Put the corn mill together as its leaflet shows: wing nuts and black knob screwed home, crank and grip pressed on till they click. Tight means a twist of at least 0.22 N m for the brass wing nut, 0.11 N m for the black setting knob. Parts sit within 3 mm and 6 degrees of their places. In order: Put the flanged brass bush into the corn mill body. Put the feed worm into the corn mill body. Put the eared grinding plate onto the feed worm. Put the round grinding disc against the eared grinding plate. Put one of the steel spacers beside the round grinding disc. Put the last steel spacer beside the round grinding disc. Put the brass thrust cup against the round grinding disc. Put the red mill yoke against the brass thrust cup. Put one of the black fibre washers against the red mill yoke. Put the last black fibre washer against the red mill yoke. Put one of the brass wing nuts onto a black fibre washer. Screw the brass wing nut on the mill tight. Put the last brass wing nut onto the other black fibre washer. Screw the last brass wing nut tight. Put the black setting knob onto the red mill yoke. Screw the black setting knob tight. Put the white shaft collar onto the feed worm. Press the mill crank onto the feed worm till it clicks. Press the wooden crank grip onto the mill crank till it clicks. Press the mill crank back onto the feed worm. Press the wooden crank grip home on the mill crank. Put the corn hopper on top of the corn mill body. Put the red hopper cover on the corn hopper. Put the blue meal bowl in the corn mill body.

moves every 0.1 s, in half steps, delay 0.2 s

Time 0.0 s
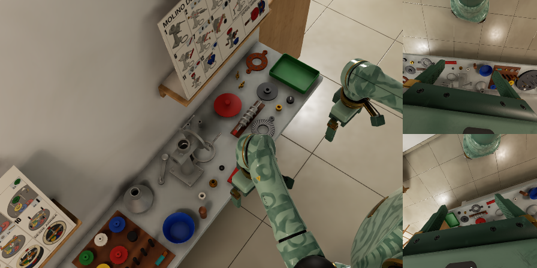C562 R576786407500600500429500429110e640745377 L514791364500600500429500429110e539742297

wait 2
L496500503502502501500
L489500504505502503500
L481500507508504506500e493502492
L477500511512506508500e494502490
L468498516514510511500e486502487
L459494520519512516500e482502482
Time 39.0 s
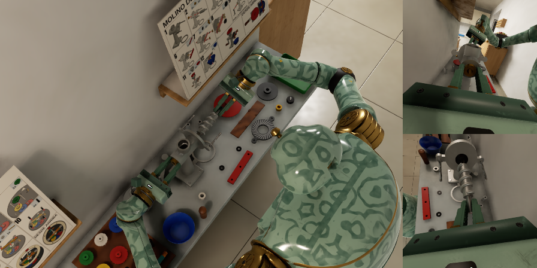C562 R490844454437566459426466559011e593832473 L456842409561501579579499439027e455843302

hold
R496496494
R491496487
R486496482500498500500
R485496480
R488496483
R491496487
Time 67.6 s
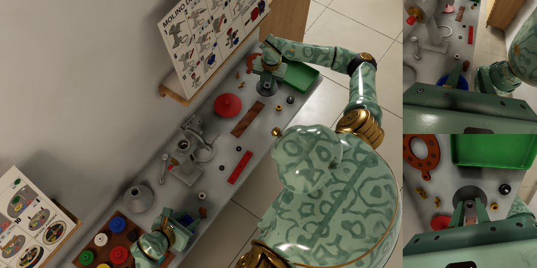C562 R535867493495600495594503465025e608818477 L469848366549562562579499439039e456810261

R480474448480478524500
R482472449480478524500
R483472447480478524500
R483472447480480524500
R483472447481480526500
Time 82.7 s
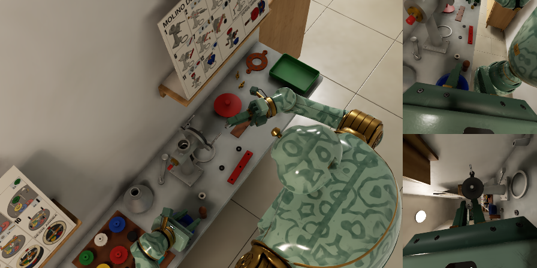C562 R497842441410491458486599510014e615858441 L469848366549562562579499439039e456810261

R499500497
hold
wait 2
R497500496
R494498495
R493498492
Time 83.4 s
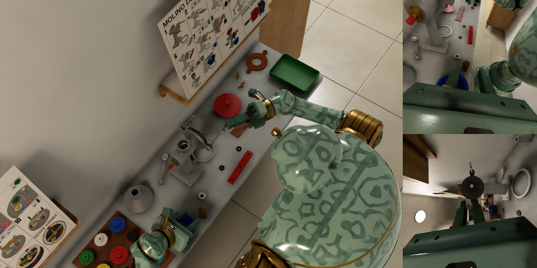C562 R497842440410491457486599510014e614858441 L469848366549562562579499439039e456810261

R492498489
R494498490
R495498493
R495498493
R496498494
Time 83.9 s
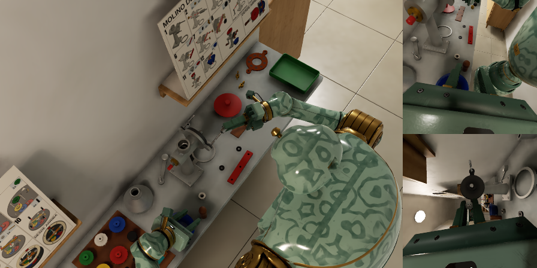C562 R495842438410491457486599510014e613858441 L469848366549562562579499439039e456810261

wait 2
R500500500
hold
R499498497
R494498490
R488498483
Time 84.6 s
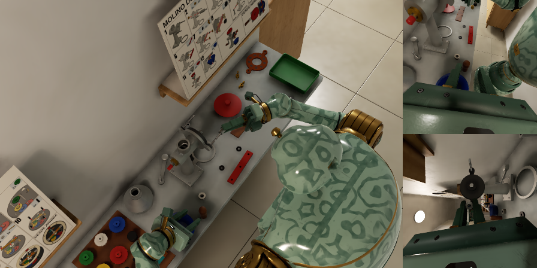C562 R494842437410491457486599510014e612859441 L469848366549562562579499439039e456810261

R483500476
R478500472
R475500468
R476500471
R481500475
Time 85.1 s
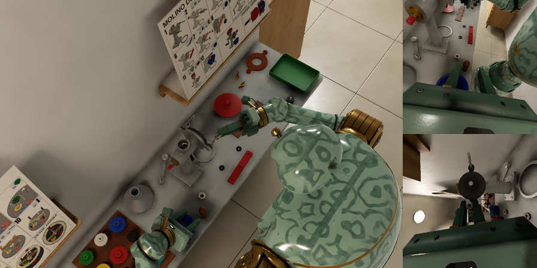C562 R490842432410491457486599510014e609860440 L469848366549562562579499439039e456810261

R485500481
R489500486
R494500490501500498500
hold
R497500496
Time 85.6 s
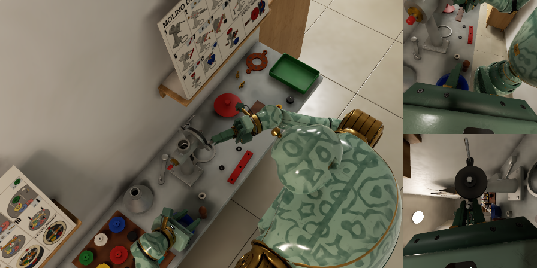C562 R485842425410491457486598510014e605861440 L469848366549562562579499439039e456810261

hold
hold
R498500499
R500500500500498500512
hold
hold
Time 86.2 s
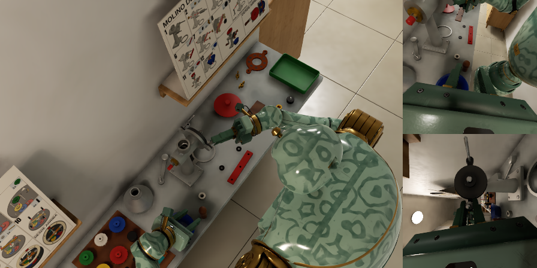C562 R485842425410492457486599510015e605861440 L469848366549562562579499439039e456810261

hold
R502498501
R505498507
R513498515
R523500526
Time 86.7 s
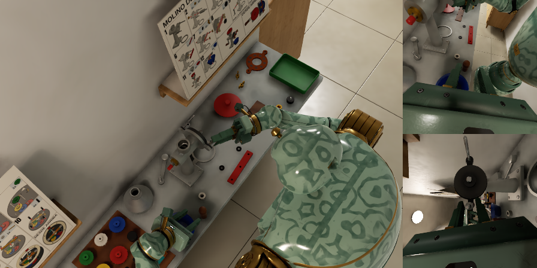C562 R485842425410492457486599510026e605861440 L469848366549562562579499439039e456810261

R531500537
R535500539
R529498536
R521498526
R513498515
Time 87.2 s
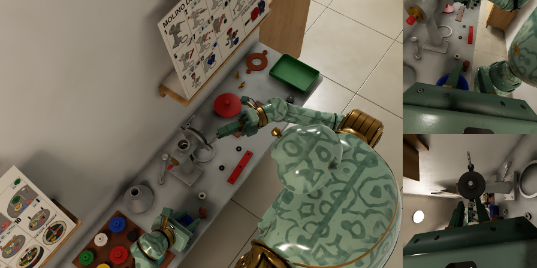C562 R491842433410492457487599510026e610859442 L469848366549562562579499439039e456810261

hold
R502500501
hold
hold
hold
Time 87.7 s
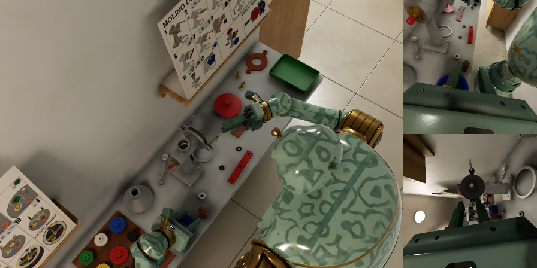C562 R494842437410492457486599510026e613858442 L469848366549562562579499439039e456810261

hold
hold
hold
hold
hold
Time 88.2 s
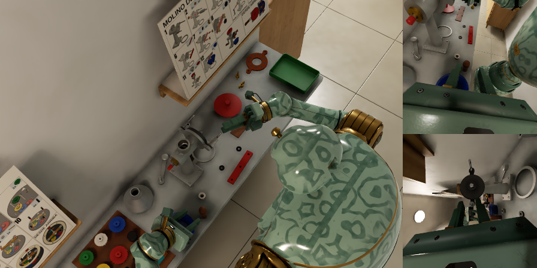C562 R494842437410492457486599510026e613858442 L469848366549562562579499439039e456810261

hold
hold
hold
hold
R495498506512502499500
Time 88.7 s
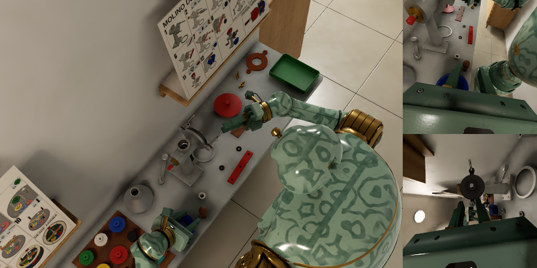C562 R494842437410492457486599510026e613858442 L469848366549562562579499439039e456810261

R488496512522502495500
R481494515528502493500e485478541
R479494521533502491500e483474545
R477494520535502492500e481470549
R478494523537502493500e481466549
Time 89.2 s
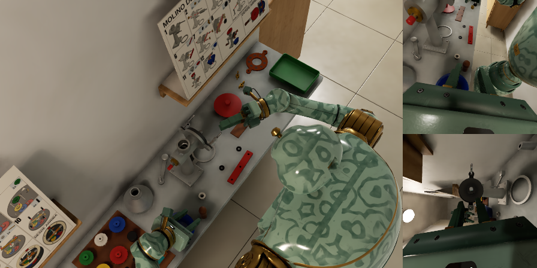C562 R492841439410500457489597523026e611855448 L469848366549562562579499439039e456810261

R478494523536502491500e480466546
R479494521536502491500
R482500520535502492500
R483506521535500492500
R483510521536498491500
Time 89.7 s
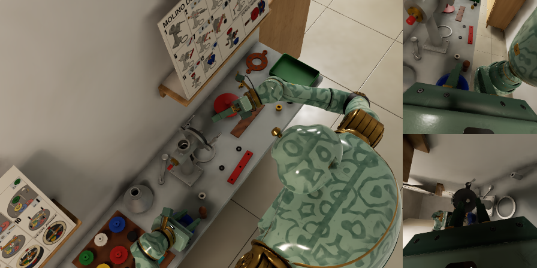C562 R485840445410520462496584554026e605846460 L469848366549562562579499439039e456810261

R484516519535498488500
R485522517535496488500
R488526516534494490497
R488528516532494489500
R488530516533492487500
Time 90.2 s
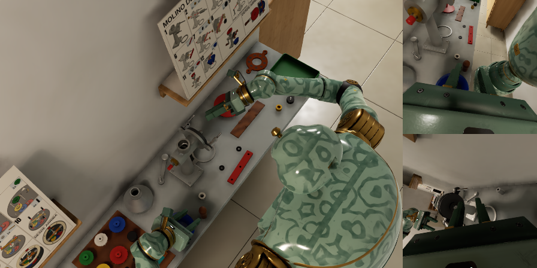C562 R480844450413539470501562578026e599840467 L469848366549562562579499439039e456810261

R489530514533490487500
R490530515531490486500
R490528515531490486500
R488528516532488484500
R489528514530488483500
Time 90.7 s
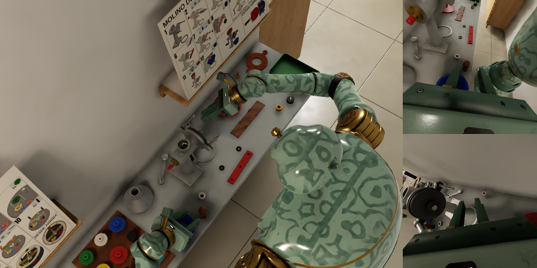C562 R477853455421558479498533595023e591834472 L469848366549562562579499439039e456810261

R489528514529488485500
R489530514527488484500
R487530514525488485500
R481528507515492492500
R481524502508498497500
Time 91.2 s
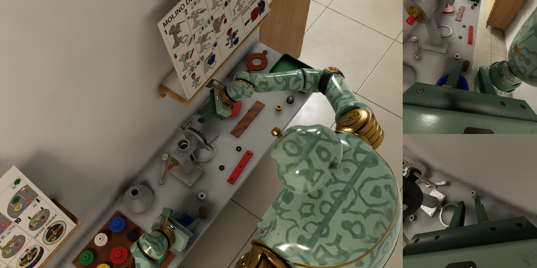C562 R474861459431572488491508599023e583831473 L469848366549562562579499439039e456810261

R487514498
R494508499
hold
hold
hold
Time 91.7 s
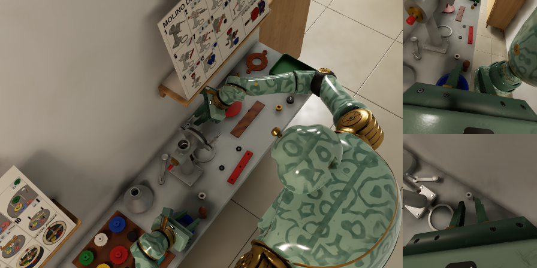C562 R470866460434575491487501599023e578831472 L469848366549562562579499439039e456810261

hold
hold
hold
hold
R495504497
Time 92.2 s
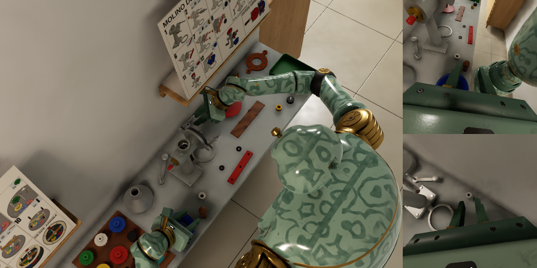C562 R470866459434575491488501599023e578831472 L469848366549562562579499439039e456810261

R488510497
R480518495
R476524495
R474528494
R476528495
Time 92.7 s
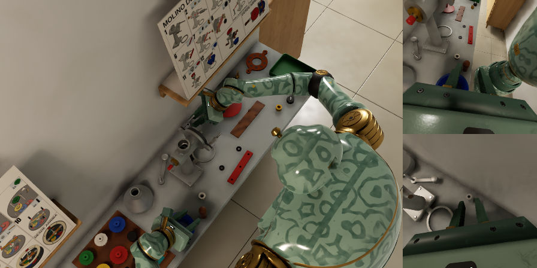C562 R466869459434575491487501599023e574833471 L469848366549562562579499439039e456810261

R483520498
R491510500
R496502498
hold
hold
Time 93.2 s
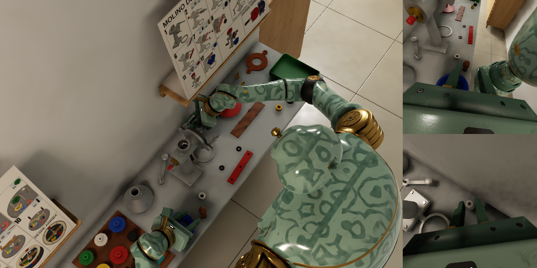C562 R462875458434575491487501599023e570835468 L469848366549562562579499439039e456810261

R502500501500500500477
hold
hold
hold
hold
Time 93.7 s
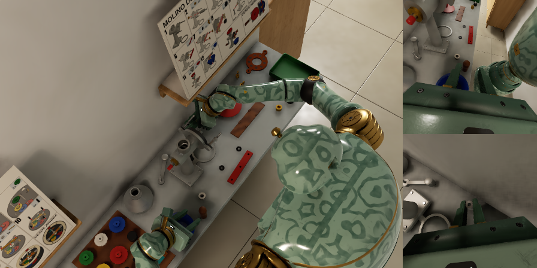C562 R461875458434575491487501599014e570835468 L469848366549562562579499439039e456810261

hold
hold
hold
hold
hold
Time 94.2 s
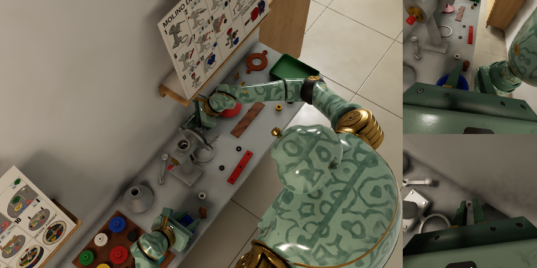C562 R461875458434575491487501599014e570835468 L469848366549562562579499439039e456810261

hold
hold
hold
hold
hold
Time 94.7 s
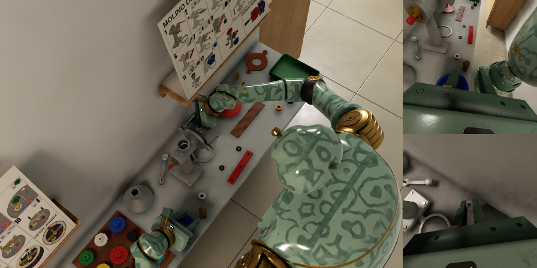C562 R461875458434575491487501599014e570835468 L469848366549562562579499439039e456810261

hold
hold
hold
R504486497
R504470495
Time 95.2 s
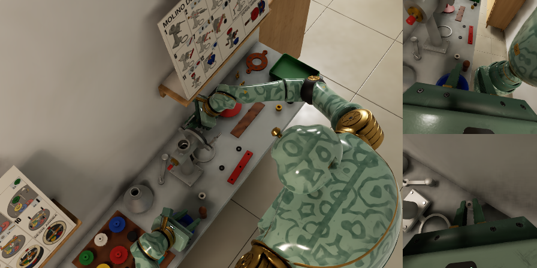C562 R461875458434575491487501599014e570835468 L469848366549562562579499439039e456810261

R507452495496502503500
R512446494493504505500
R512456497484510510500
R513470502478514514500
R513480506473518516500
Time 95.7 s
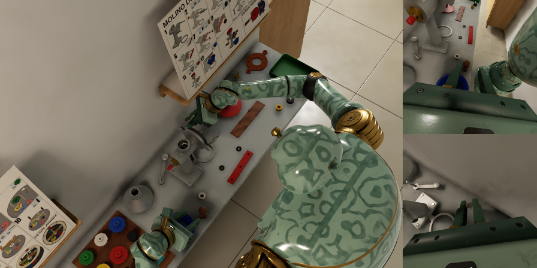C562 R463865457432573490490504599014e574833471 L469848366549562562579499439039e456810261

R511482505472518517500
R511484505471518519500
R513482506471518519500
R513482506472518517500
R513482504472516517500
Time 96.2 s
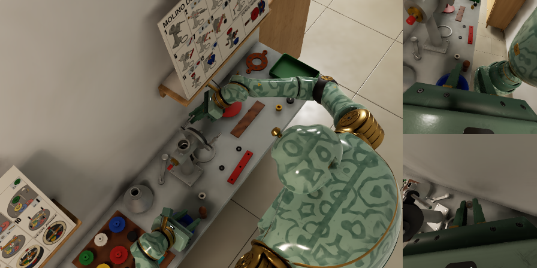C562 R466860458421560485503527596014e581838469 L469848366549562562579499439039e456810261

R513482504469514518500
R513482504467514517500
R511482505468512516500
R512482503468510516500
R513480504467510517500
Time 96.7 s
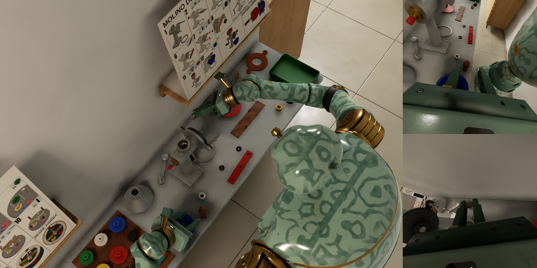C562 R470855460410540483510557581014e591846463 L469848366549562562579499439039e456810261

R513480504467510517500
R513480504465508517500
R513482504465506517500
R513482504465504517500
R515480505465502517500
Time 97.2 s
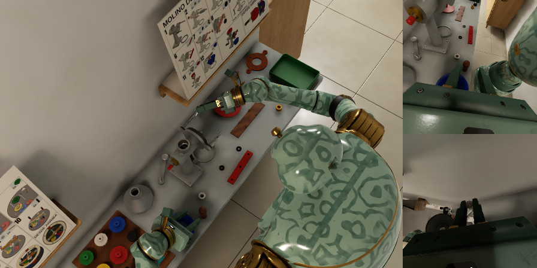C562 R473850461405523481507579561014e595850458 L469848366549562562579499439039e456810261

R515480505466502515500
R513480504465502517500
R513480504465500517500
R513480504466500515500
R503484493472500513500
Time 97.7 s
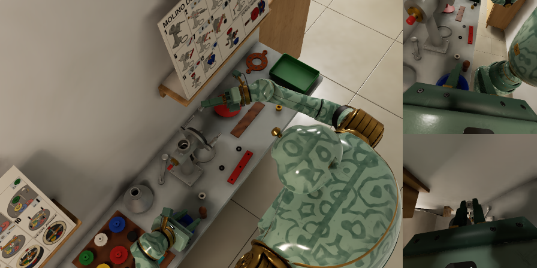C562 R477845463402500479494596529014e598857448 L469848366549562562579499439039e456810261

R492490480480500508500
R484494477491500505500
R484496479
R488498483
R495500491500500500500
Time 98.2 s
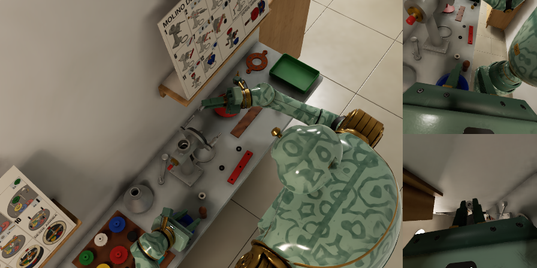C562 R476842459403489480487599510014e595861443 L469848366549562562579499439039e456810261

R499500497
hold
hold
hold
hold
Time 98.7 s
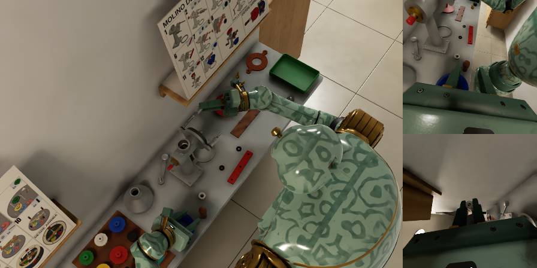C562 R475842458403489480487599510014e595861443 L469848366549562562579499439039e456810261

hold
R497498496
R495496493
R492496489
R492496489500498500500
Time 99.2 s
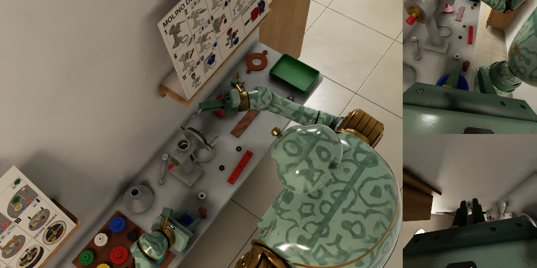C562 R474842457403489480487599510014e594861443 L469848366549562562579499439039e456810261

R494498490
R495500493
R495498493
R496498494
hold
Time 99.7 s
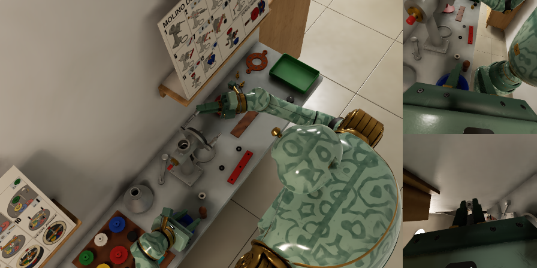C562 R472841455403489479487599510014e593861443 L469848366549562562579499439039e456810261

hold
hold
hold
R494498490
R486498482e487506489
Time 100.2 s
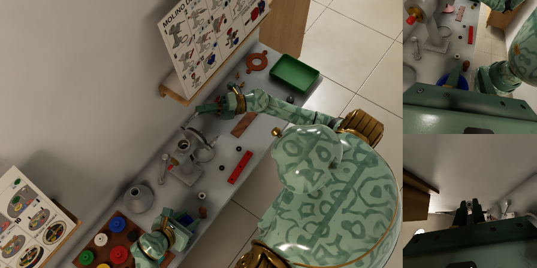C562 R472841454403489479487599510014e593861443 L469848366549562562579499439039e456810261

R481498475
R476498471
R475498468
R476498471
R479498474
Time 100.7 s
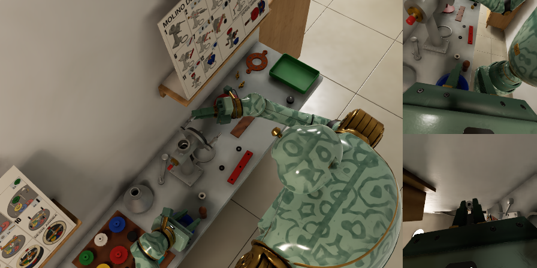C562 R467841449403489479487599510014e589862441 L469848366549562562579499439039e456810261

R483498481
R489498486
R493498492
R495500496
hold
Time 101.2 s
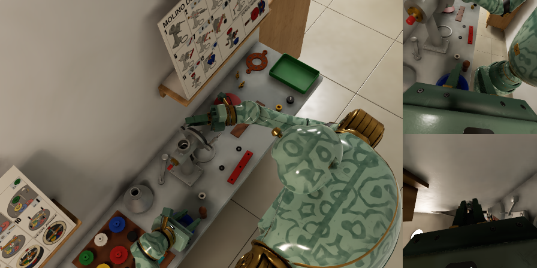C562 R463841443403489479487599510014e586863439 L469848366549562562579499439039e456810261

hold
hold
hold
R498500499500500500512
hold
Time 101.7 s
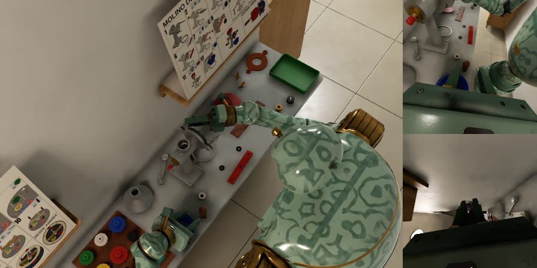C562 R463841443403489480486599510014e586863439 L469848366549562562579499439039e456810261

hold
hold
R504500502
R506498505
R512498512
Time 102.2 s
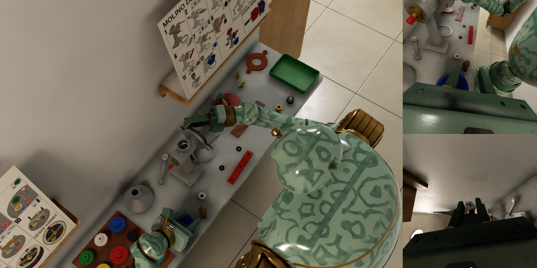C562 R463841443403489479486599510026e586863439 L469848366549562562579499439039e456810261

R521498526
R529498536
R533498538
R528500534
R520500523
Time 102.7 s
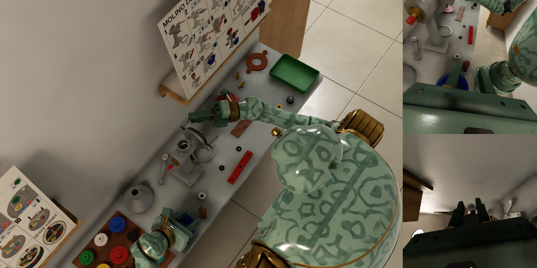C562 R468841449403489480487599510026e590862442 L469848366549562562579499439039e456810261

R513498515
R505498507
hold
hold
hold
